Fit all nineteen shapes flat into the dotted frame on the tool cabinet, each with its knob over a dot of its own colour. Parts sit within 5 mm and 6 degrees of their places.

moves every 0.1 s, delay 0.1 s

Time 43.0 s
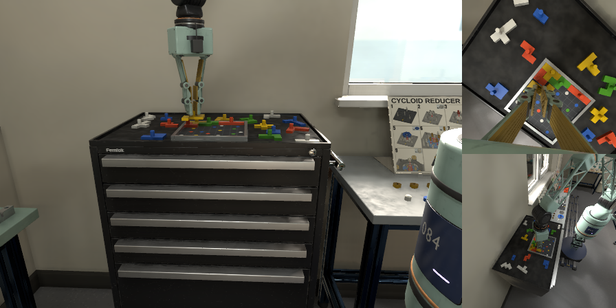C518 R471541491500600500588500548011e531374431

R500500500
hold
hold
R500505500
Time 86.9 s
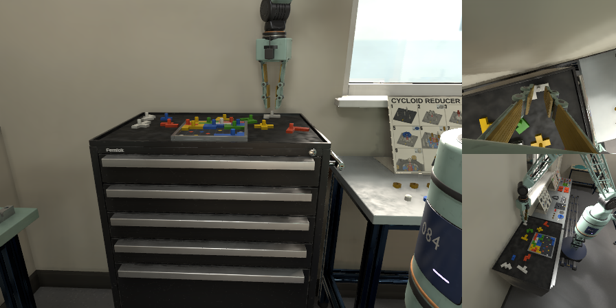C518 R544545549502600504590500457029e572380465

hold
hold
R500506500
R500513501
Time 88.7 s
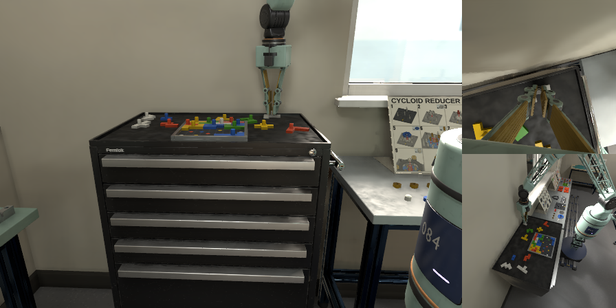C518 R544551549503600505590500456011e570383467

R499479499500501500500
R497473492500505500500
R492477484500510500500
R485485470499518500500
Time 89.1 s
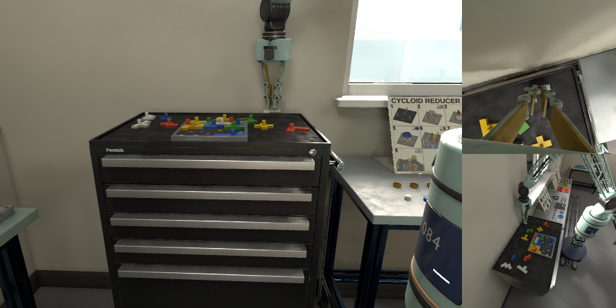C518 R543544548502600505589500454011e571379463

R479491457499525500500
R475497449499530500500
R474498445499531500500
R473499444498532500500
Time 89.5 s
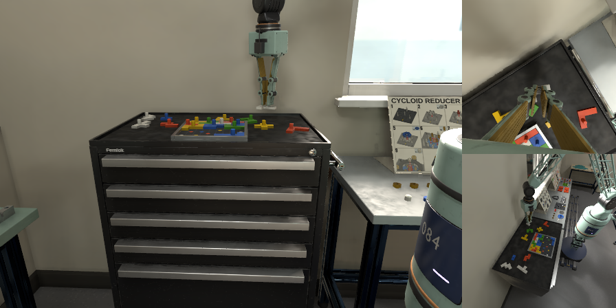C518 R535540532503600505569502427011e567371453

R473500444497533500500
R473500444497534500500
R472500443498534501500
R472501442498534501500
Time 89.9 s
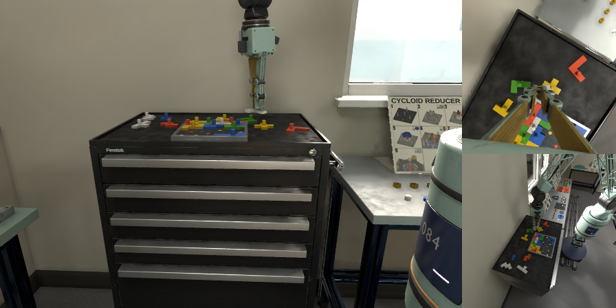C518 R524540509506600503527502404011e559365441

R473501443498533501500
R476503450497529501500
R480504459497524501500
R486504472497517501500
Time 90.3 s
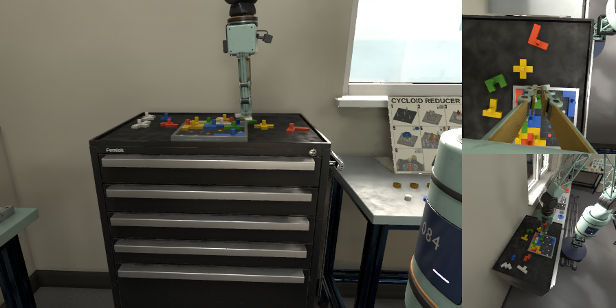C518 R513540486506600502481503402011e551361430

R492503484498510501500
R496502493498504501500
R499501498
hold
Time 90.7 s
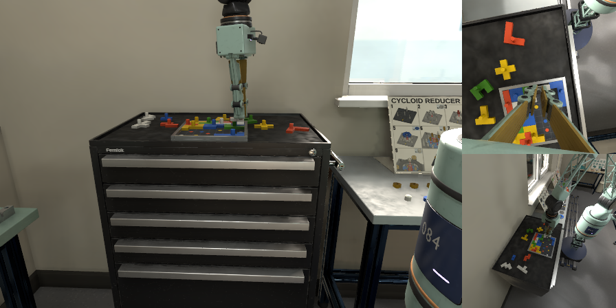C518 R509541477505600499464501407011e548360427

hold
hold
R500506500500501500500
R500512500
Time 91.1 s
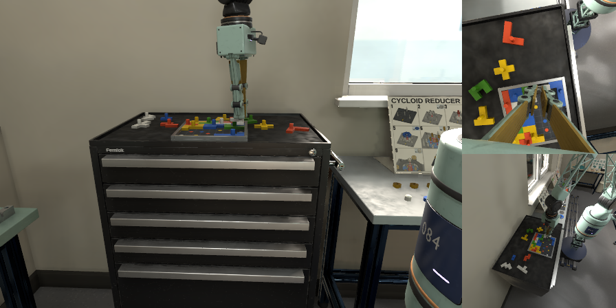C518 R509541477505600498464500407011e549360427

R500516500
R500514500
R500510500
R501507501
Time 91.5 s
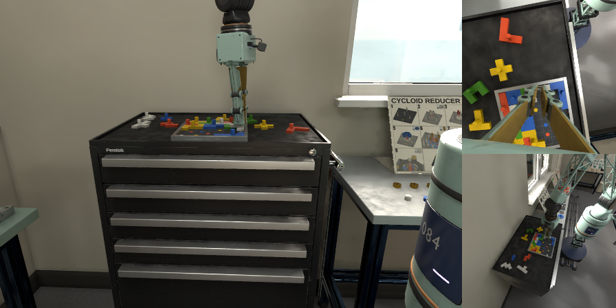C518 R509547477505600498463500407011e546363430

R501504501
R501503501
hold
hold
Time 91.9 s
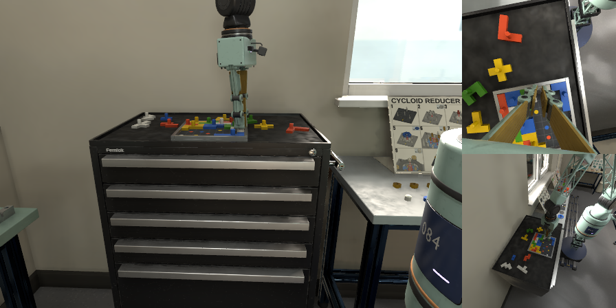C518 R509549478505600498463500407011e545365432

hold
R500500500500500500510
hold
hold
hold
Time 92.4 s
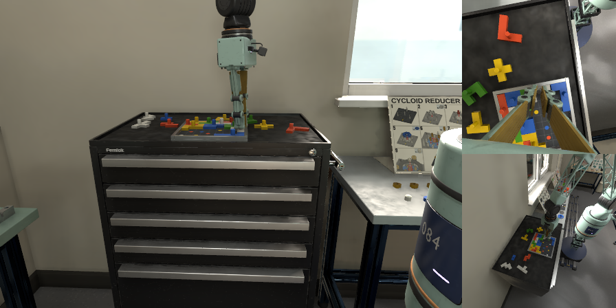C518 R509549478505600498463500407016e545365432

hold
hold
R500490500
R500482501500499500508
R502482506500496500500
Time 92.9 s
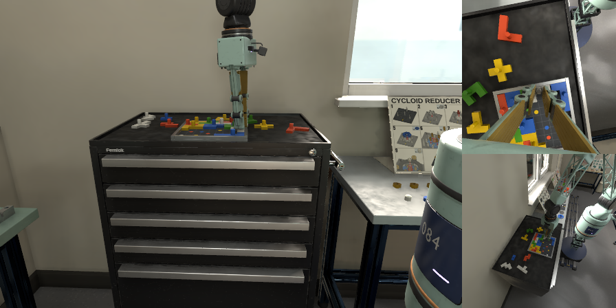C518 R509548478505600498463500407021e546364431

R504490514500491500500
R506495527500484500500
R508495537500477501500
R510498545500471501500
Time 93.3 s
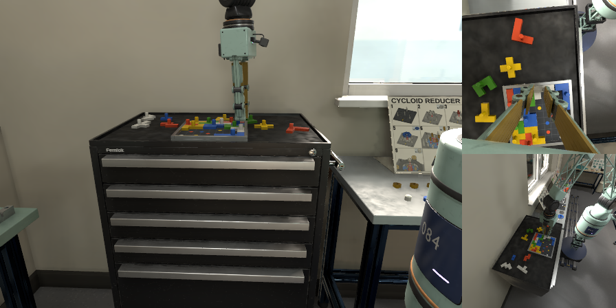C518 R511542483505600499476500403029e550362431

R511500550500468502500
R512500551501468502500
R512500553501468502500
R511502550501468501500
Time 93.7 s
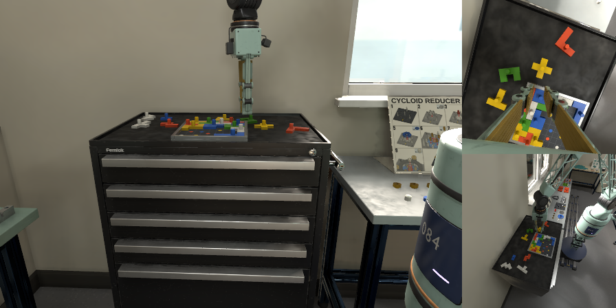C518 R515542503502600499520499402029e554366441

R510504547501470501500
R509507538501476501500
R507508529502482501500
R504508518502488501500
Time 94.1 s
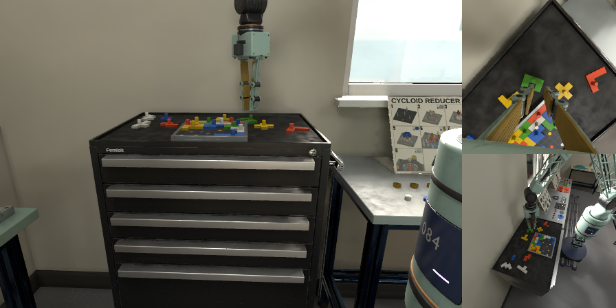C518 R520543522501600498558498419029e558374452

R502505509502494501500
R501502503502498500500
hold
hold
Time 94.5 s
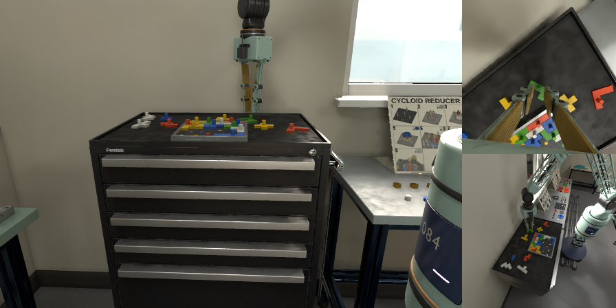C518 R521545528500600499567499426029e559376455

hold
R499507500
R499513500
R500516500
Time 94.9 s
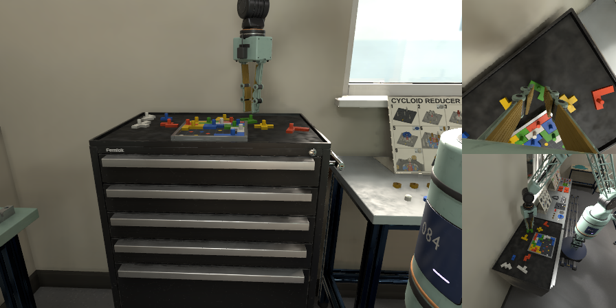C518 R521546528500600500567500426029e559376455

R500513500
R500507500
R500503500
hold
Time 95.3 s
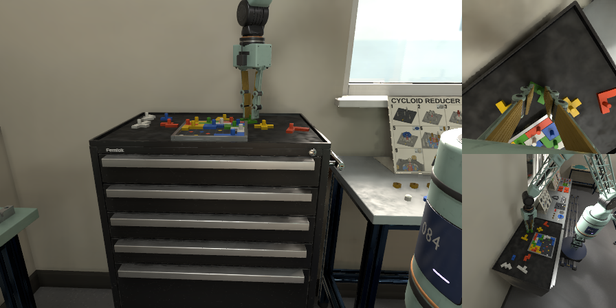C518 R521551528500600500567500426029e557379457

R500499500500500500470
hold
hold
hold
